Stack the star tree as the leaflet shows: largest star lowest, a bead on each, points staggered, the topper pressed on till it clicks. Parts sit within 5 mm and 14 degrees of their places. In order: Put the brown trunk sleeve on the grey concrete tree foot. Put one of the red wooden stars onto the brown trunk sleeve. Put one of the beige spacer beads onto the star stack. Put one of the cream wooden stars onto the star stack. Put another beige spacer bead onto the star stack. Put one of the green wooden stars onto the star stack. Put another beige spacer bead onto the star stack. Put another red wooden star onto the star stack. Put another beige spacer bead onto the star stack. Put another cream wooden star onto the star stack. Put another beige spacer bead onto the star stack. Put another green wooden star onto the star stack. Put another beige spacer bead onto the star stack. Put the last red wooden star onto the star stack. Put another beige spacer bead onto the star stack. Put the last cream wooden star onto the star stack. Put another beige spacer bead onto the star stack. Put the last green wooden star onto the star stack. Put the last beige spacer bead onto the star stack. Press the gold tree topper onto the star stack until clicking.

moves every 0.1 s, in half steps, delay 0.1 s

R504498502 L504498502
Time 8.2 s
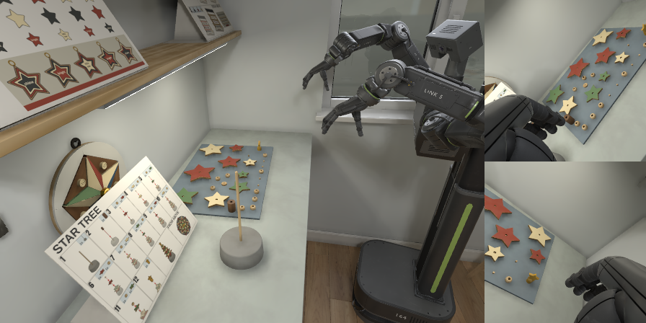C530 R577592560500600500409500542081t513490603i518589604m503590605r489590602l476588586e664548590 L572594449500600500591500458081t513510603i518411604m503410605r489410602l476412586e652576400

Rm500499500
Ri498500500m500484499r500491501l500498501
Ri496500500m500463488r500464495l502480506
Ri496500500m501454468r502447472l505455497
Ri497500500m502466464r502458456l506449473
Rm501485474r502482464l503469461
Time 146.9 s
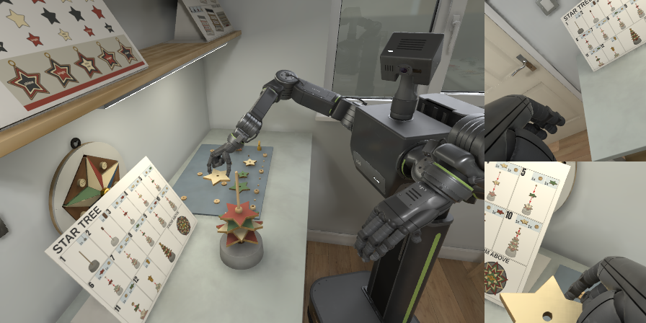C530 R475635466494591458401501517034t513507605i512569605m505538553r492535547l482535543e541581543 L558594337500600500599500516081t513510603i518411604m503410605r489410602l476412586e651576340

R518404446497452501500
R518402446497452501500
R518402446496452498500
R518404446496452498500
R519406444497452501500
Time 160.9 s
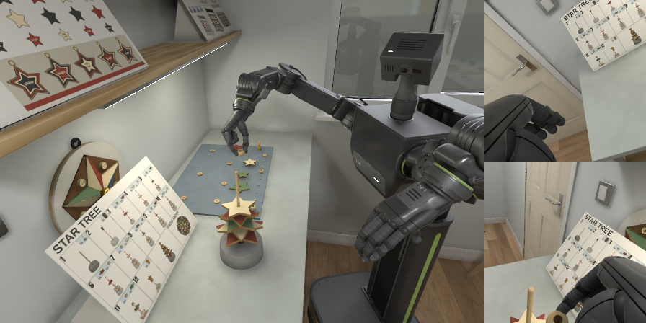C530 R495596429524587457412501452008t513525605i513553606m505538553r492536547l482535543e539573528 L558594337500600500599500516081t513510603i518411604m503410605r489410602l476412586e651576340

R488474433497498501500
R491500445
R494524460
R497538476
R498542490e493510492
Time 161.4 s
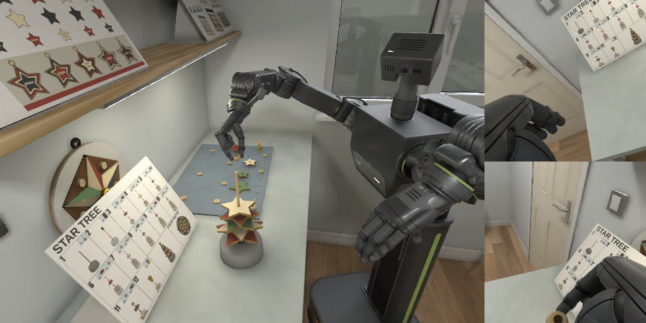C530 R493594416525587457413500451008t513525605i513553606m505538553r492536547l482535543e537572513 L558594337500600500599500516081t513510603i518411604m503410605r489410602l476412586e651576340

R501536498
hold
hold
hold
hold
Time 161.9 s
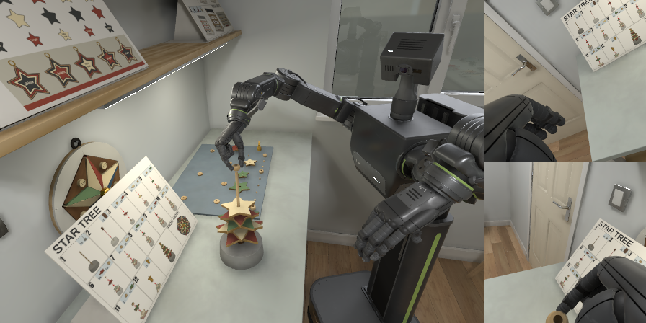C530 R493600415525587456413500451008t513525605i513553606m505538553r492536547l482535543e536574513 L558594337500600500599500516081t513510603i518411604m503410605r489410602l476412586e651576340

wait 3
R503498504
hold
hold
R502504505
R502508505
R502512505
R501512503
R501512503
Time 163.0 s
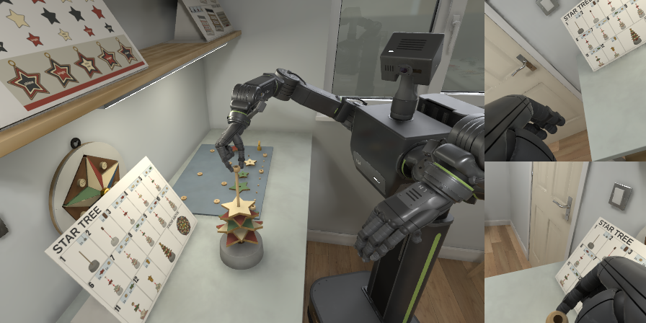C530 R492602415525587456413500451008t513525605i513553606m505538553r492536547l482535543e535574513 L558594337500600500599500516081t513510603i518411604m503410605r489410602l476412586e651576340

R503512504
R503520504
R503530504
R503546504
R501562503
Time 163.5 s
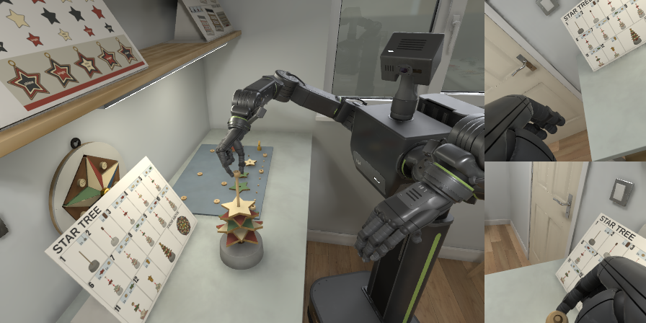C530 R492606415524587456413500451008t513525605i513553606m505538553r492536547l482535543e535576514 L558594337500600500599500516081t513510603i518411604m503410605r489410602l476412586e651576340

R504578502
R503588504
R503588504e490528502
R503578504
R504560502
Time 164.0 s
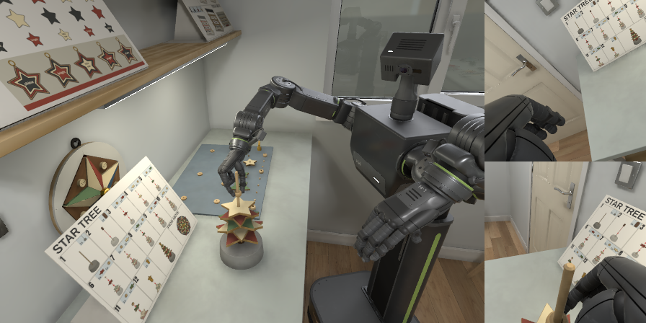C530 R492623415525587456413500451008t513525605i513553606m505538553r492536547l482535543e533582516 L557594337500600500599500516081t513510603i518411604m503410605r489410602l476412586e651576340

R504542502
R503524504
hold
R501502503t502512496r500501500
hold
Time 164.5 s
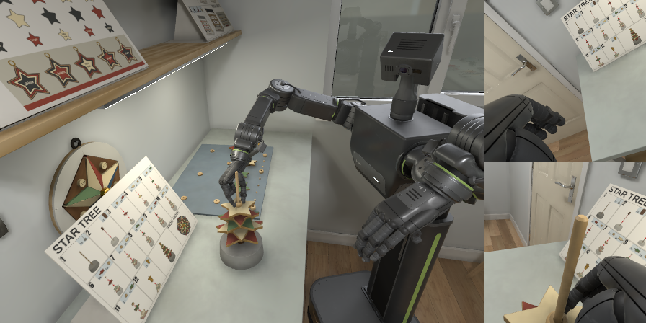C530 R493630415525587456413500451008t513525605i513553606m505538553r492536547l482535543e532584515 L558594337500600500599500516081t513510603i518411604m503410605r489410602l476412586e651576340

hold
hold
Rt501506499i501493498
Rt499500500i500499500
Rt500499500i500501500
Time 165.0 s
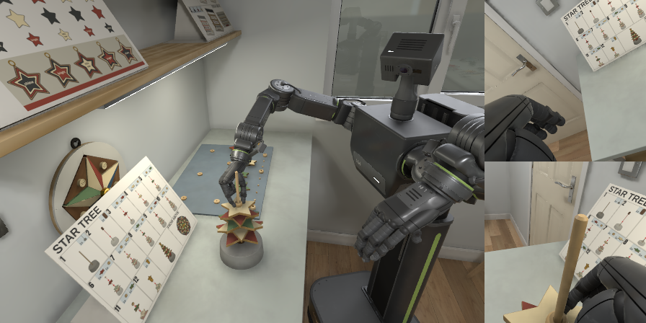C530 R492630415525587456413500451009t513524605i513553606m505538553r492536547l482535543e532585515 L558594337500600500599500516081t513510603i518411604m503410605r489410602l476412586e651576340

R503496504t500499500i500502500
R503482504t500498500i500502500
R502468508t500498500i500503500
R501466519t500492500i500508500m500499503r500499503l500499503
R502472535t500488500i500512499m500500505
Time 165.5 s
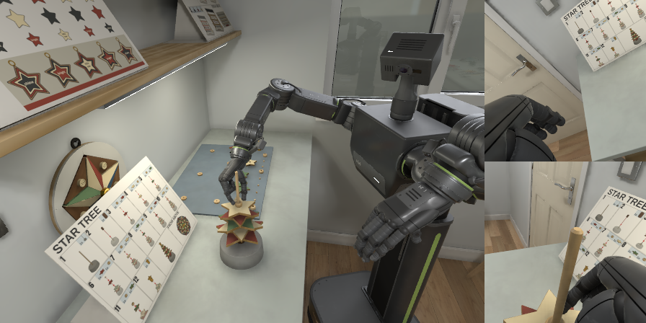C530 R492627416524587456413500451016t513520605i513558606m505538554r492536547l482535543e532583516 L558594337500600500599500516081t513510603i518411604m503410605r489410602l476412586e651576340

R504484556t500484500i500515499m500500505r500498506l501498505
R504494577500502500500t500489500m500500505r500500503l500500503
R506512599503508499500m500499504r500500503l500500501
R508528616504516500500m500499503r500500502l500500501e529494590
R511544624504524500500e536492594
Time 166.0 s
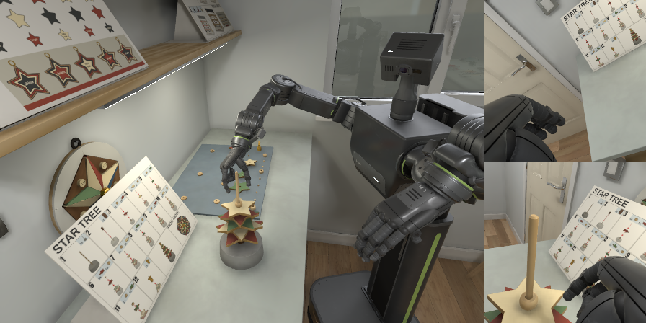C530 R493626430523587456411500454037t513505605i513573605m505537561r492535553l482534547e534583527 L557594337500600500599500516081t513510603i518411604m503410605r489410602l476412586e651576340

R513552627504530500500l500500501e541496592
R514560626506532501500r500500501l500500501e542508591
R514564626507534499500e543516584
R514566626507534499500r500499501l501499502
R514566626507536499500l501499501
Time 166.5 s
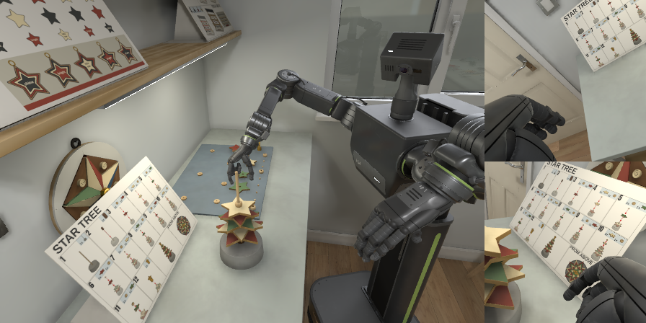C530 R494638456512589455403500474038t513505605i513573605m505537562r492534555l482534549e543583547 L558594337500600500599500516081t513510603i518411604m503410605r489410602l476412586e651576340

R515566624506536501500
R514566623506536501500
R514566623506536501500
R512566622506534501500
R512560613506528501500
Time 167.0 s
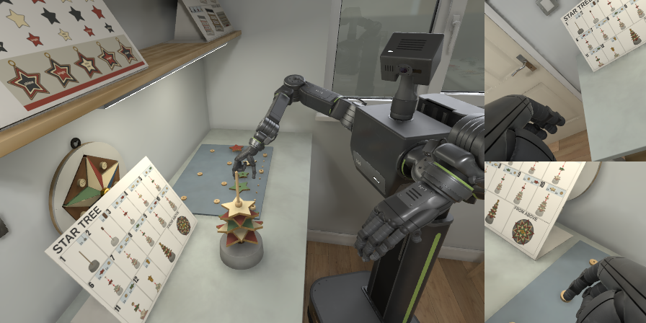C530 R496652482500590457400500500038t513505605i513573605m505537562r492534555l482533550e554592564 L558594337500600500599500516081t513510603i518411604m503410605r489410602l476412586e651576340

R511554603504520500500
R511546585503512499500e553542540
R509536568503506499500e545538531
R505522541e530526521
R502510522
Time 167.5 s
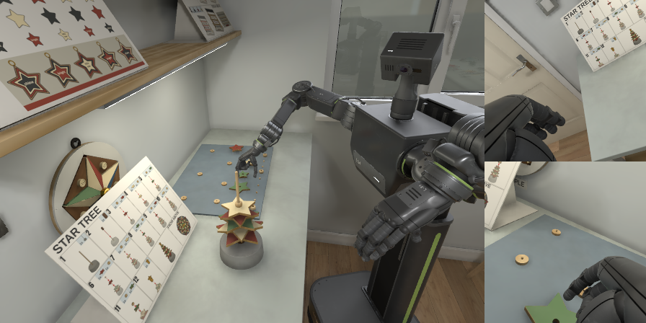C530 R498662502495591459401500512038t513505605i513573605m505537562r492534555l482533550e566602575 L558594337500600500599500516081t513510603i518411604m503410605r489410602l476412586e651576340

hold
hold
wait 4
R501498498
hold
hold
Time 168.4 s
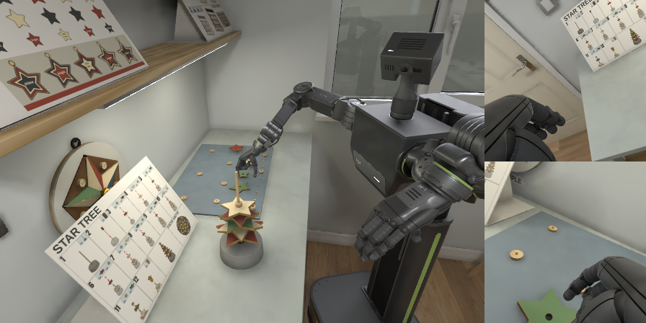C530 R498663503495592460401500512038t513505605i513573605m505537562r492534555l482533550e568604576 L558594337500600500599500516081t513510603i518411604m503410605r489410602l476412586e651576340

hold
R493510501
R483520502
R473530504
R468536505
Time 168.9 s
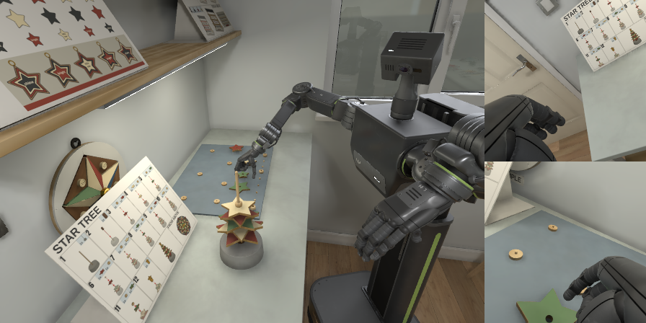C530 R496665503495592460401500512038t513505605i513573605m505537562r492534555l482533550e567604575 L558594337500600500599500516081t513510603i518411604m503410605r489410602l476412586e651576340

R472542505
R480542503
R492540502499502502500
R497532501
R502520501
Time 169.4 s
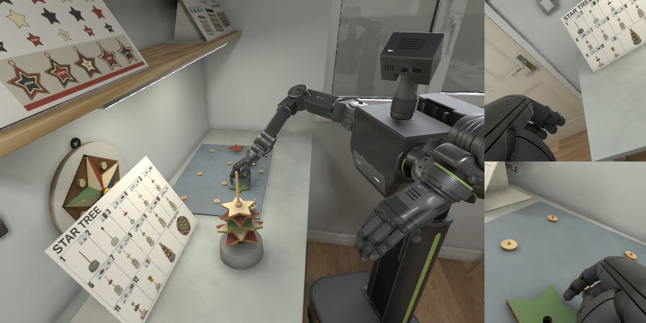C530 R491675503495591460401500513038t513505605i513573605m505537562r492534555l482533550e562607572 L557594337500600500599500516081t513510603i518411604m503410605r489410602l476412586e651576340

R502508501500500500500
hold
Rt499500499
Rt498500499
Rt498500500
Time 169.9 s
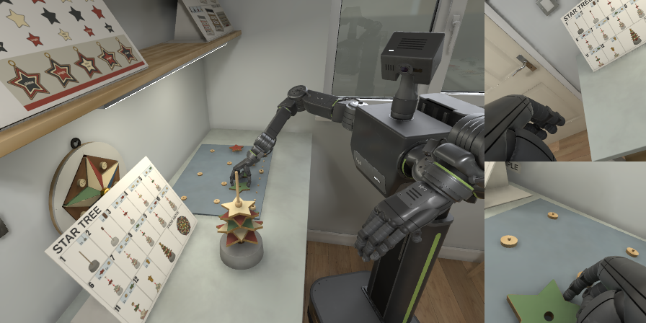C530 R491675503495591459401500513038t514505604i513573605m505537562r492534555l482533550e562607572 L558594337500600500599500516081t513510603i518411604m503410605r489410602l476412586e651576340

Rt499506500i500494500
R499504502
hold
Rt499506500i500494500
hold
Rt499505500
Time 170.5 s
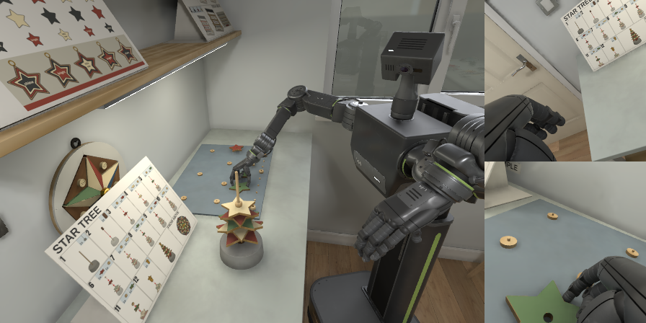C530 R491675503495591459401500513033t514507604i513570605m505537562r492534555l482533550e561607572 L558594337500600500599500516081t513510603i518411604m503410605r489410602l476412586e651576340

Rt499505500i500495500
Rt499502500i500498500
Rt499508500i500493500r500500499l500500499
Rt499514499i500487499m500500497r500500498l500500498
Rt500517498i501484498r500500497
Rl501500498
Rt499516498i501484498m500500497r500500498l501500498
Rr500500498
R502496501m500500497r500500498l500500498
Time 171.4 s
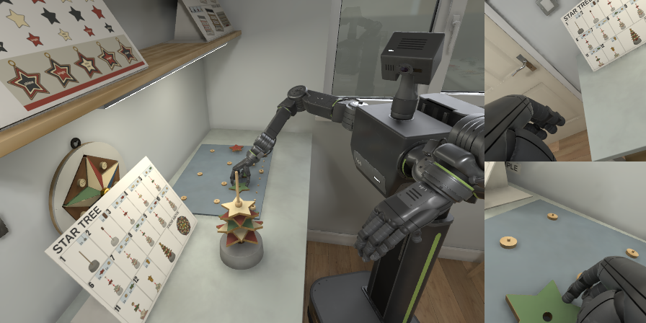C530 R491675503495591459401500513029t514511604i513567605m505537558r492533552l483533547e561607572 L558594337500600500599500516081t513510603i518411604m503410605r489410602l476412586e651576340

R504484502
R502464501t500515498m500500498r500500498l500500498
R504440497i502483497m500500498r500500498
R502420488e509468505
R503404472500498500500e499462497
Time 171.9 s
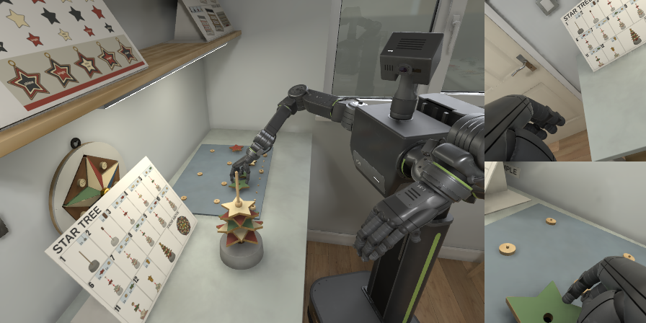C530 R491670503495591460401500513029t513511604i513567605m506537555r492533549l483533544e563605573 L557594337500600500599500516081t513510603i518411604m503410605r489410602l476412586e651576340

R502396454500496500500t501516498m500501499r499501499l500501499e488458489
R504394434498494499500e474458477
R504396420497492501500e465454468
R503398413497490501500e460452460
R504400412497490501500e459446453
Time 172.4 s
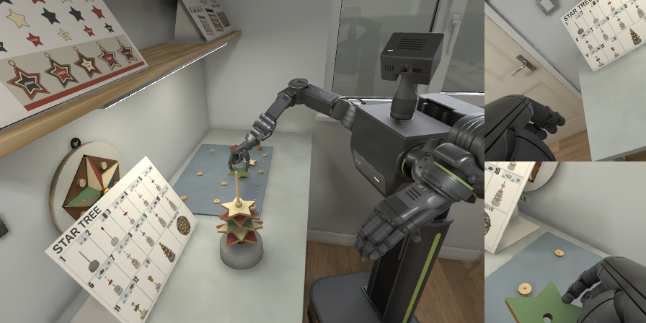C530 R491649493496591459401500510029t513511605i513567605m505538553r491534548l482534543e560597570 L557594337500600500599500516081t513510603i518411604m503410605r489410602l476412586e651576340

R504400412498492499500t502516498r500501499l500501500
R504400412498492499500
R502398411497492501500
R502398411497490501500
R504400412497490501500
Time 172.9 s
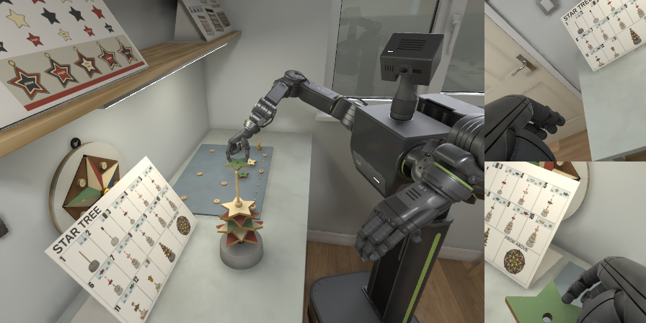C530 R491628474499591458400500504029t514510605i513567605m505538553r492535547l482535543e551585559 L557594337500600500599500516081t513510603i518411604m503410605r489410602l476412586e651576340

R505400410497490501500
R505400410496492500500e476444426
R503402409497492501500
R505404405497492501500
R505414401497492501500
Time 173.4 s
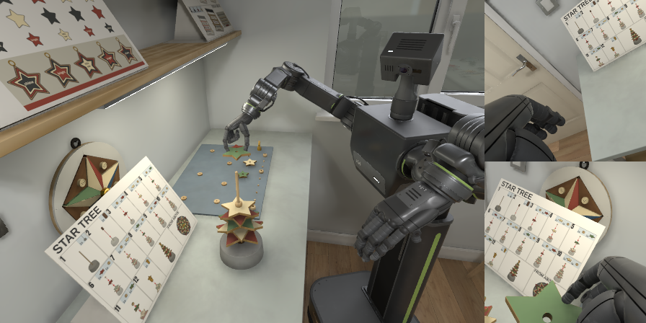C530 R492605452502590456400500496029t514510605i513567605m505538553r492535547l482535543e545571540 L558594337500600500599500516081t513510603i518411604m503410605r489410602l476412586e651576340

R505424394497492501500
R505442394497494501500
R505464394496496503500
R504484404496496503500
R503498418e493492424
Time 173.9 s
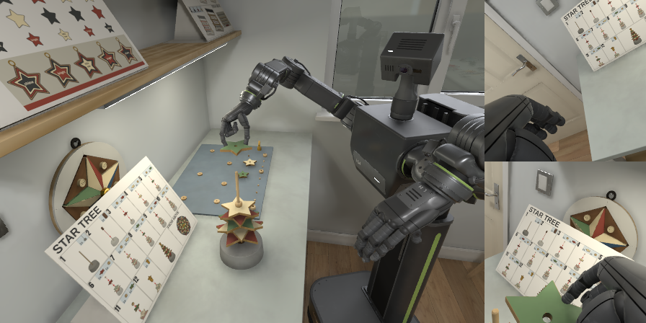C530 R492592429504589456400500492029t514510605i513567605m505538553r492535547l482535543e541566520 L558594337500600500599500516081t513510603i518411604m503410605r489410602l476412586e651576340

R503514438
R504530459
R503540477
R503542490
R501532498
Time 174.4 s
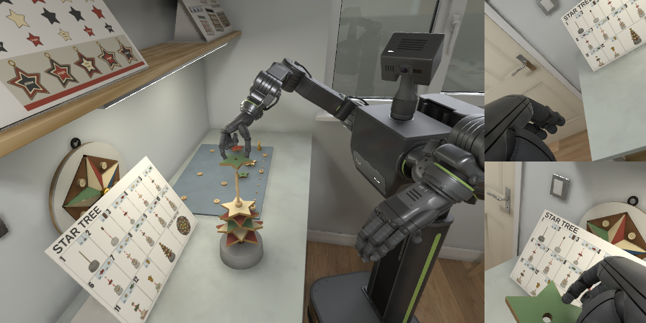C530 R493596418504589455400500491029t514510605i513567605m505538553r492535547l482535543e540566512 L558594337500600500599500516081t513510603i518411604m503410605r489410602l476412586e651576340

R501518503
hold
hold
hold
hold
hold
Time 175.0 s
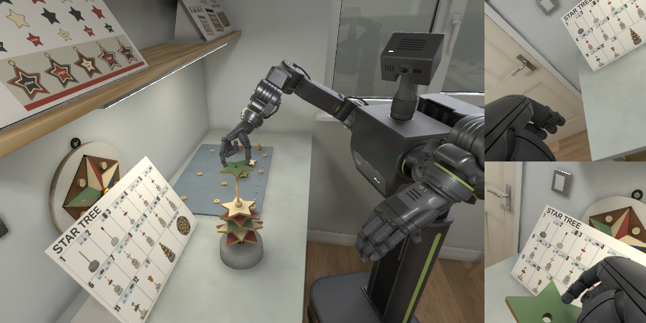C530 R493600417504589455400500491029t514510605i513567605m505538553r492535547l482535543e539568512 L558594337500600500599500516081t513510603i518411604m503410605r489410602l476412586e651576340

hold
R502500505
hold
hold
R503498504
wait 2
R502500501
R501506503
R501510503
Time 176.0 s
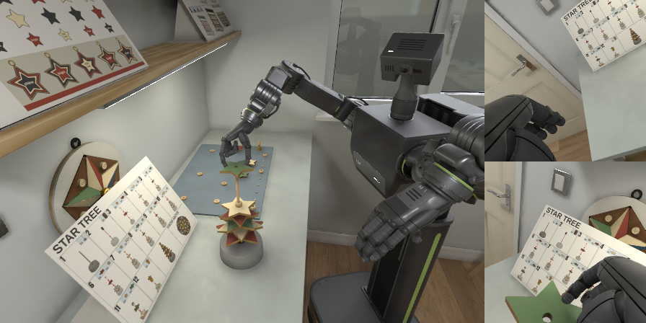C530 R493600418504589455400499491029t514510605i513567605m505538553r492535547l482535543e539568512 L558594337500600500599500516081t513510603i518411604m503410605r489410602l476412586e651576340

R501512503
R501510503
R501510503
R503508504
hold
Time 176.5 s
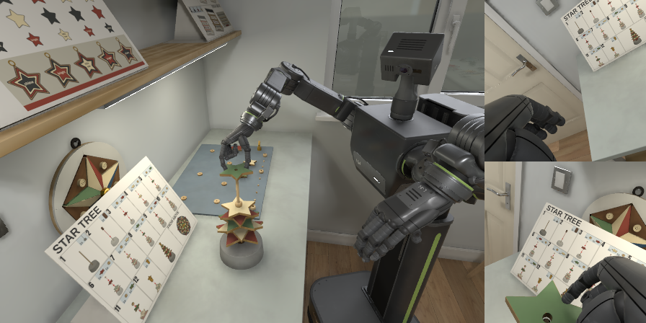C530 R492603418504589455400500491029t514510605i513567605m505538553r492535547l482535543e538569512 L558594337500600500599500516081t513510603i518411604m503410605r489410602l476412586e651576340

hold
hold
R502506501
R502516501
R502536501
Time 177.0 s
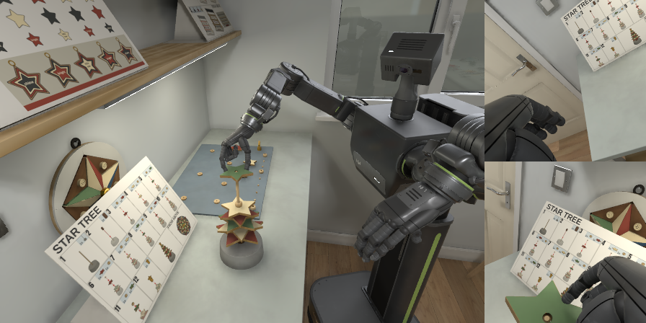C530 R492604418504589455400499491029t514510605i513567605m505538553r492535547l482535543e538569513 L558594337500600500599500516081t513510603i518411604m503410605r489410602l476412586e651576340

R503552504
R503570504
R503582504
R504580502
R503572504
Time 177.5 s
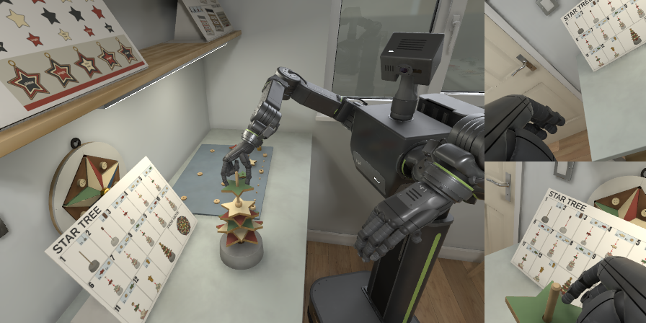C530 R492619418504589455400499491029t514510605i513567605m505538553r492535547l482535543e535575513 L557594337500600500599500516081t513510603i518411604m503410605r489410602l476412586e651576340

R504556502e491518495
R503540504
R504522502
hold
R501502503
